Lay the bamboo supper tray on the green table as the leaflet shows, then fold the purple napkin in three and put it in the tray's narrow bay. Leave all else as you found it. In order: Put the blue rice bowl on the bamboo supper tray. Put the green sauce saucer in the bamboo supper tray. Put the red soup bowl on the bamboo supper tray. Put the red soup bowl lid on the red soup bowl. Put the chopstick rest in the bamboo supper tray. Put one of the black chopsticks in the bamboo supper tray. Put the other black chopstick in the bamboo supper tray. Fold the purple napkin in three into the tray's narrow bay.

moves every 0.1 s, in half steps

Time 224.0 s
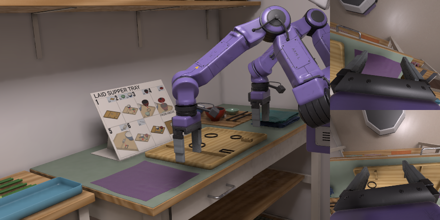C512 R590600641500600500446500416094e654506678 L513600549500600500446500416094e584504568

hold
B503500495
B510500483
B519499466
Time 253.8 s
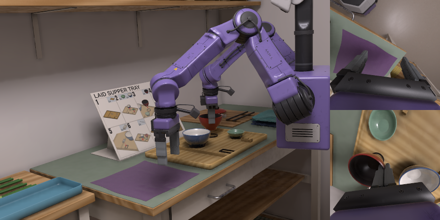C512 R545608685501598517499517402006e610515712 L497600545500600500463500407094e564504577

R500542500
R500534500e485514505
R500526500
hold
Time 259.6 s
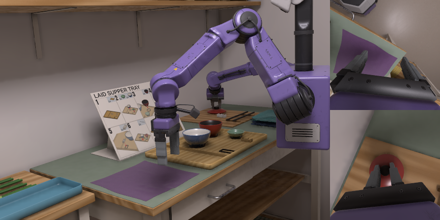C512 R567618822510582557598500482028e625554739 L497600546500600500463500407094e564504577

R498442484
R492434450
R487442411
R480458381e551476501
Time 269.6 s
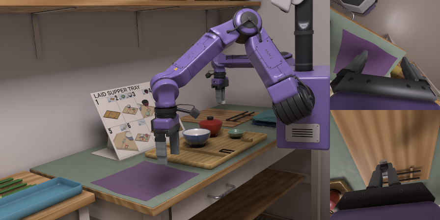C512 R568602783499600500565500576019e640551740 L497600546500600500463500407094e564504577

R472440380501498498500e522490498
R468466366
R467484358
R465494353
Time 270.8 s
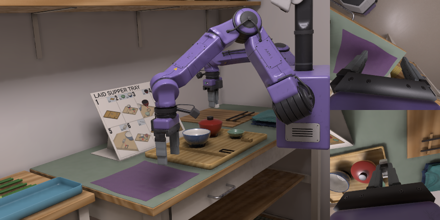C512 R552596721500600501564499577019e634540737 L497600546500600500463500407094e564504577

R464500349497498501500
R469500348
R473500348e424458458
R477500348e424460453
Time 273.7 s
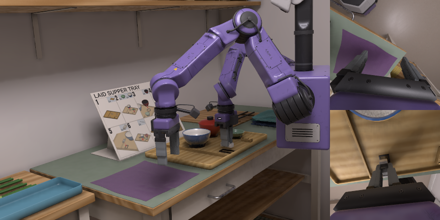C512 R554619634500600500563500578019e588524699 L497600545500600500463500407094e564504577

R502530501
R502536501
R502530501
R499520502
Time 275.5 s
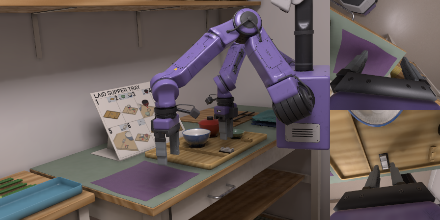C512 R554609635500600500564500577031e593520702 L497600545500600500463500407094e564504577

R484408592500526500500
R480440619501534498500
R480468636501540498500
R480486645501542498500e568518569
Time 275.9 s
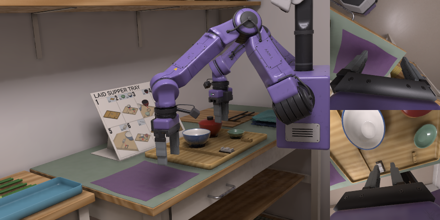C512 R551597651500600500575500566031e605518711 L497600545500600500463500407094e564504577

R483496650501544498493e568524569
R488500652500544500500e567528565
R497502653500546500500e572528558
R505502654502546501500e575530555
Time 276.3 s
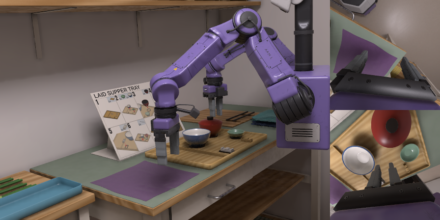C512 R549596675500600499589501546024e616521722 L497600546500600500463500407094e564504577

R516504652503548499500
R523502651503548499500
R532504650503548499500
R539504648501546498500e584544539
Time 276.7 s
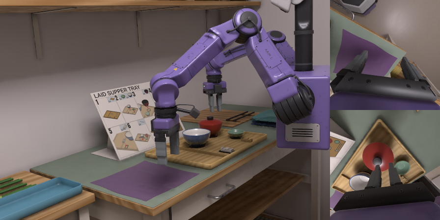C512 R552597698499600500597501522024e628526729 L497600545500600500463500407094e564504577

R549504645501546498500e584550537
R554504643501546498500e586556533
R562504640503548499500e586570533
R567504637501548498500e584592532
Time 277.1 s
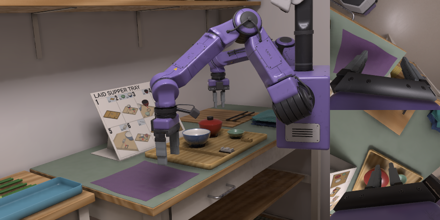C512 R559597720499600499600501498024e642535735 L497600546500600500463500407094e564504577

R570504634501546498500e574612531
R572504635501546498500e566618523
R572504635503546499500e559612514
R574504636503548497500e549596506
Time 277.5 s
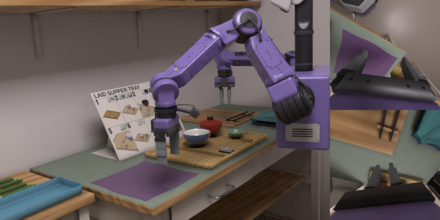C512 R570597741499600499596501473024e654553739 L497600546500600500463500407094e564504577

R576506637501548496500
R576504637501546496500
R574510636501546498500
R572520631501544498500
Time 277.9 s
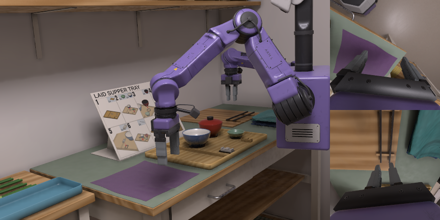C512 R581597762499600499587500451024e659564739 L497600546500600500463500407094e564504577

R562544612501538498500
R545576577503528499500
R528592545
R513588522
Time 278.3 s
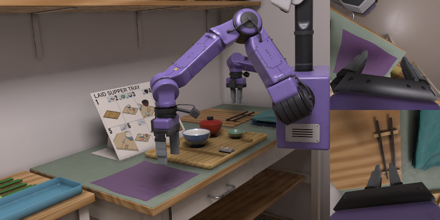C512 R589607776499600499577500436024e662569738 L497600546500600500463500407094e564504577

R505564508
R503538503
hold
hold
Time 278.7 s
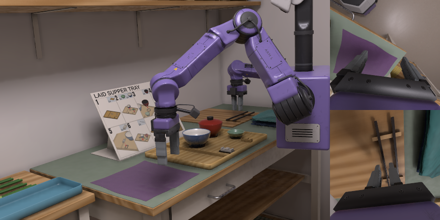C512 R589615777500600500577500436024e663571738 L497600546500600500463500407094e564504577

hold
R500500500
hold
R497510501500502500500
R494532504498506499500
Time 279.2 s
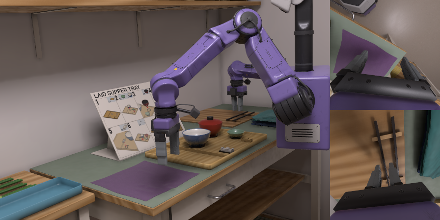C512 R589616777500600500576500435024e663571738 L497600545500600500463500407094e564504577

R493548506499508497500
R496550505
R497538503
R499524502
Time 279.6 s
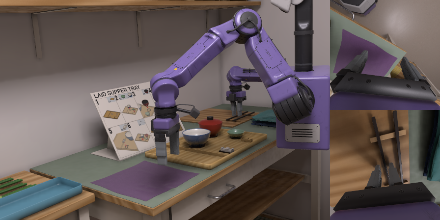C512 R588623778501600500574499433024e662570738 L497600546500600500463500407094e564504577

hold
hold
hold
hold
R501500498499500502476
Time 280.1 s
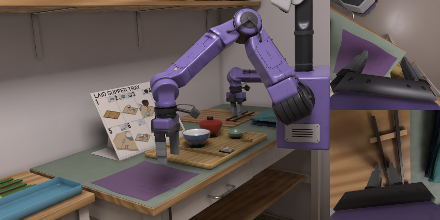C512 R588624778501600500574499433024e662570738 L497600546500600500463500407094e564504577

hold
hold
hold
R498482499
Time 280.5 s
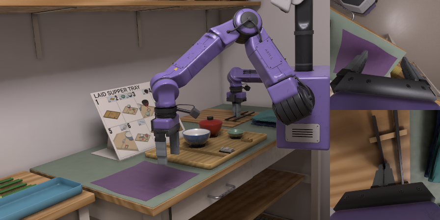C512 R588624778500600500574500433006e662571738 L497600546500600500463500407094e564504577

R500450496
R495424474
R489414440
R481426405
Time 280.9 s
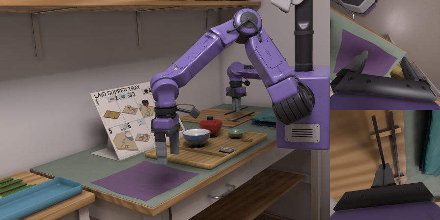C512 R588615775500600500574500433006e663571738 L497600546500600500463500407094e564504577

R477446377501498498500
R475466360
R474478351
R473482348498498499500
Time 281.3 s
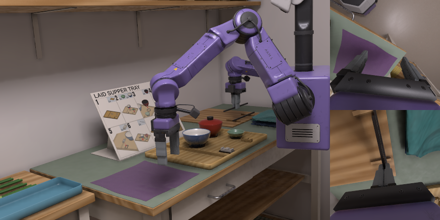C512 R584608755500600501574501433006e664572738 L497600546500600500463500407094e564504577

R472482345
R474484346498498499500
R472484345498498499500
R474484346
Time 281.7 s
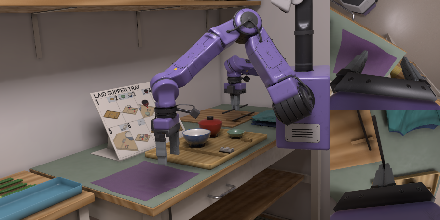C512 R579605731500600501575501434006e661567739 L497600546500600500463500407094e564504577

R474484346498498499500
R474484344
R473484344497498501500
R473484344
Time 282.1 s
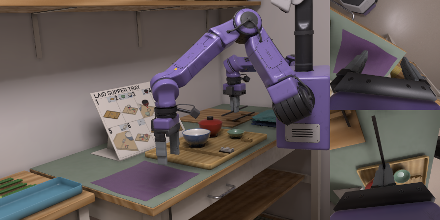C512 R575602708500600501576501435006e652553740 L497600546500600500463500407094e564504577

R474484344496496500500
R474484346
R474486346
R472486345e384402440
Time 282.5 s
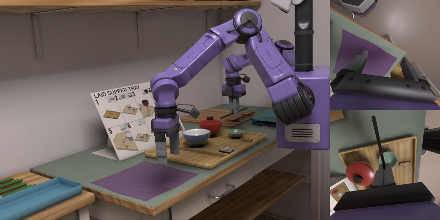C512 R570599684500600501577500436006e636535735 L497600546500600500463500407094e564504577

R473486344497498501500e382412429
R474504351e381432424
R477536365e381456424
R484572393e391486438
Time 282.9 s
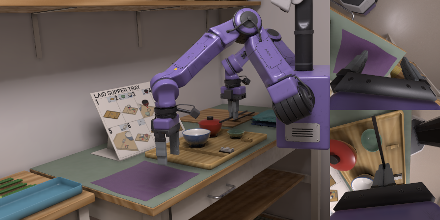C512 R566599661500600501577501436006e617523723 L497600545500600500463500407094e564504577

R490602432e407512458
R495610464e427528478
R499596485497498501500
R500568494
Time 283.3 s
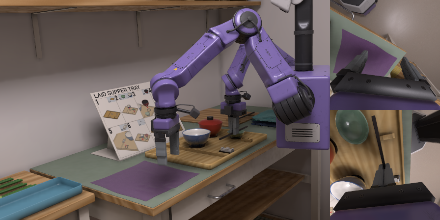C512 R565615653501600500577500436006e604525718 L497600545500600500463500407094e564504577

R501540498
hold
hold
hold
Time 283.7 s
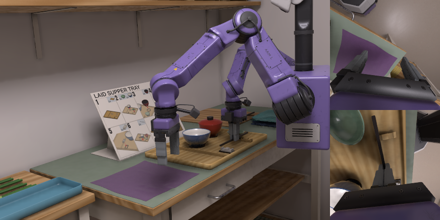C512 R565619653500600500578500437006e602526718 L497600545500600500463500407094e564504577

hold
hold
R502510501
R502518501
R502522501
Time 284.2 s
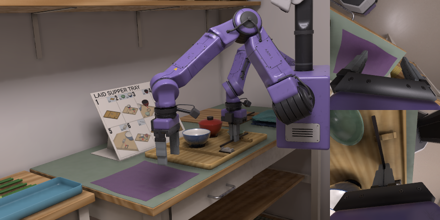C512 R565621653500600500578500437006e602527718 L497600545500600500463500407094e564504577

R500520500
hold
R500506500500500500510
R500502500500500500509
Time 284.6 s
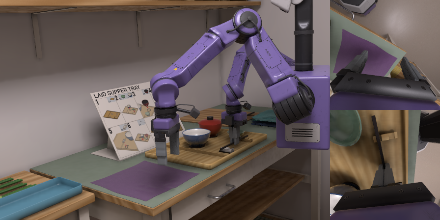C512 R565623653500600500578500437016e600528717 L497600545500600500463500407094e564504577

hold
hold
R500494500
R500468500
R500436506e535480509
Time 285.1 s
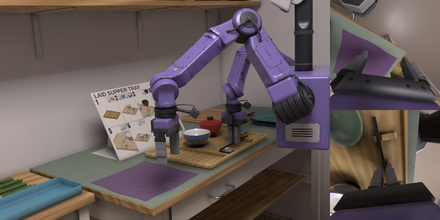C512 R565621653500600500578500437015e601527717 L497600546500600500463500407094e564504577

R497406525e560478523
R494392549e578484537
R489406584e590500550
R486430613e593520558
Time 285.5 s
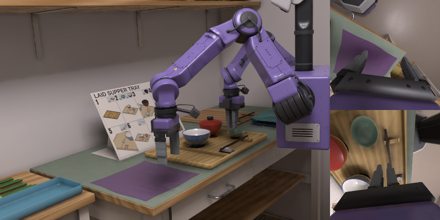C512 R564606661500600500578500437015e612524722 L497600545500600500463500407094e564504577

R489460635e594540562
R492478647501500498509e593552560
R501488653e594560556
R510494652e595564548
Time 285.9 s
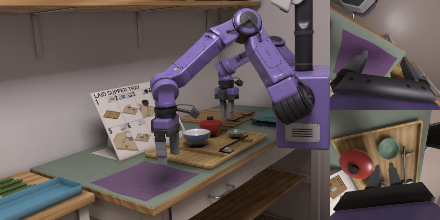C512 R562602683500600499578499437024e627532732 L497600546500600500463500407094e564504577

R523494651e600568541
R535496649503502499500e600578535
R546496647e599590527
R554496643
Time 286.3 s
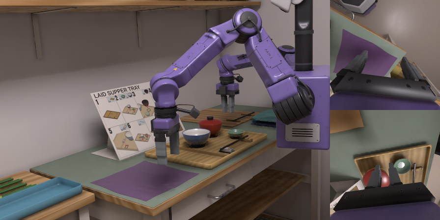C512 R567600706500600499577500436024e643544738 L497600545500600500463500407094e564504577

R559496641
R564496640
R564496639
R564498639
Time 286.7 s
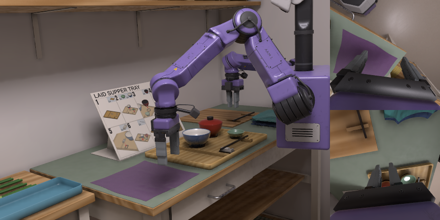C512 R577599728499600499577500436024e657560740 L497600546500600500463500407094e564504577

R564498639
R566496639
R565496641503502499500e531546486
R566496639e528526487
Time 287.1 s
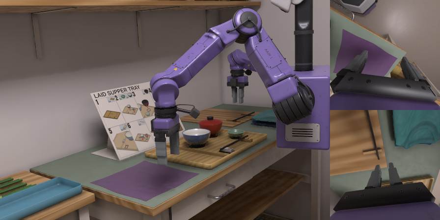C512 R586599749499600499577500436024e664572737 L497600546500600500463500407094e564504577

R567506637e519520490
R563520630
R549554600
R532584566
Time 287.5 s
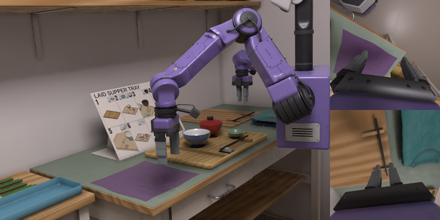C512 R595603768499600499577500436024e667576736 L497600546500600500463500407094e563504577

R517590534
R507576516e512520492
R502550505
hold
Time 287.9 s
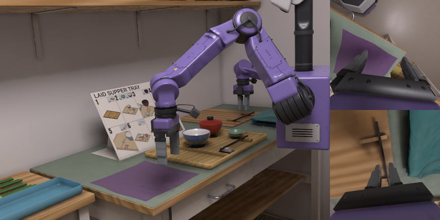C512 R597613771500600500577500436024e669580734 L497600546500600500463500407094e564504577

hold
hold
hold
hold
R499522502501504498500
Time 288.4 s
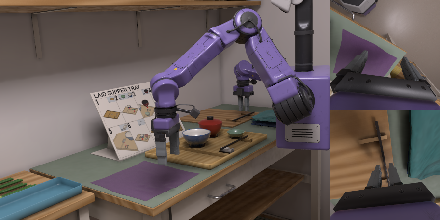C512 R597615771500600500577500436024e669580734 L497600546500600500463500407094e564504577

R499542504
R499554504498504499500
R499548502
R500532500500502500500
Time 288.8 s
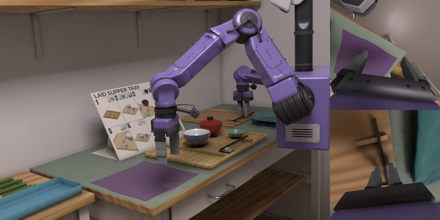C512 R596622771501600500575499434024e670581734 L497600546500600500463500407094e564504577

hold
R500506500
hold
hold
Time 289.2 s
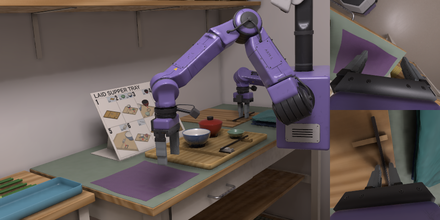C512 R596624771501600500575499434024e670582733 L497600545500600500463500407094e564504577

R500500500500500500476
hold
hold
hold
R500494500
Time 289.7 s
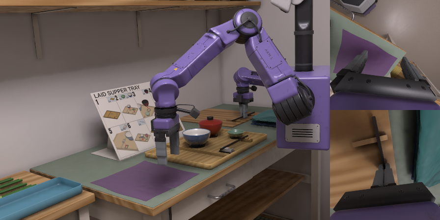C512 R596624771501600500575499434006e670582733 L497600546500600500463500407094e564504577

R501468498
R498436495
R490408477
R481394454
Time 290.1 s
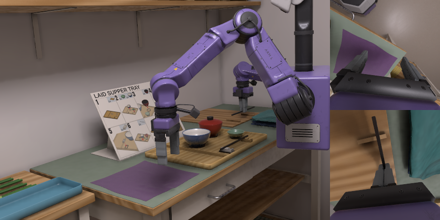C512 R596614770500600500575500434006e669580734 L497600546500600500463500407094e564504577

R470408422
R459430396
R451456376498498499500
R449474366
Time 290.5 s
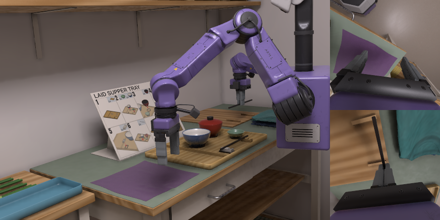C512 R589603754501600501575500434006e667574736 L497600546500600500463500407094e564504577

R446486361
R447490359498498499500
R446492357
R447492359
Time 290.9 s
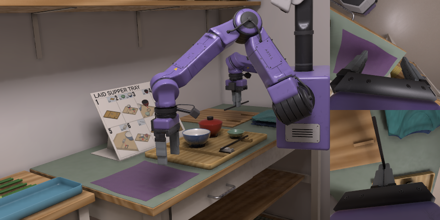C512 R581601733501600501576500435006e663568738 L497600546500600500463500407094e564504577

R447492359
R447492359497498501500
R448492358
R448492358
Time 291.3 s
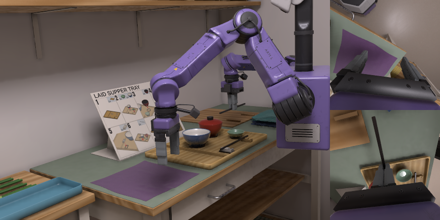C512 R573600711501600501576500435006e652556740 L497600546500600500463500407094e564504577

R450492356
R458492355497498501500
R467492352
R481492351
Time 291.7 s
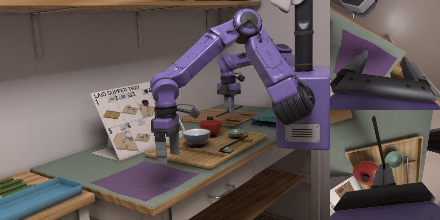C512 R566598689501600501577500436006e636542738 L497600546500600500463500407094e564504577

R494492350
R506494350
R517496350497498501500e415434442
R524504355e417444438
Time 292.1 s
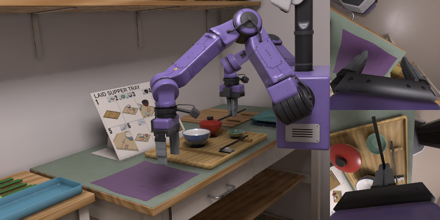C512 R567597666501600501577500436006e622529729 L497600545500600500463500407094e564504577

R525532368e414460439
R523564391e412482445
R516596427e417508459
R509610461e428528474
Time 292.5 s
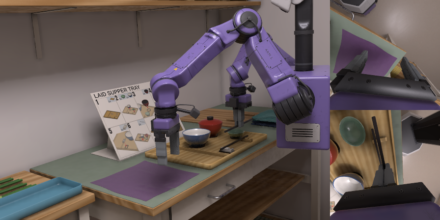C512 R570607650501600501577500437006e608524720 L497600545500600500463500407094e564504577

R505602482e447534488
R502580494e462530494
R503550499
hold
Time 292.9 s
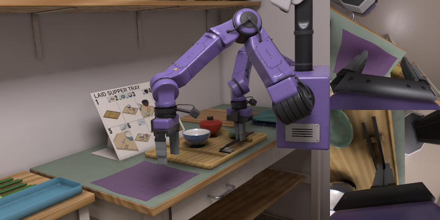C512 R570619649501600500577499437006e601529719 L497600546500600500463500407094e564504577

hold
hold
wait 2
R499508497
R499518497502498501500
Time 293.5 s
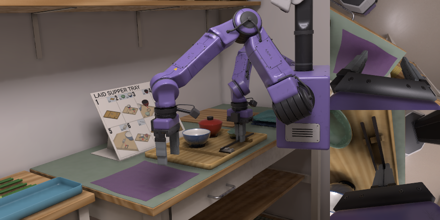C512 R570620649500600500577499437006e600530719 L497600545500600500463500407094e564504577

R498522499
R500520500
R500512500
R500506500500500500510
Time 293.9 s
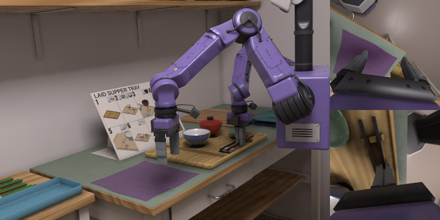C512 R570623648500600501578500437006e598530718 L497600545500600500463500407094e564504577

R500502500500500500509
hold
hold
R500496500
R500478500
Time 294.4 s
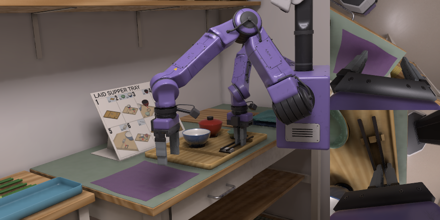C512 R570623648500600501578500437015e598530718 L497600545500600500463500407094e564504577

R500456500e522484509
R500436500e531478508
R502428501e536476507
R500434500e532476506
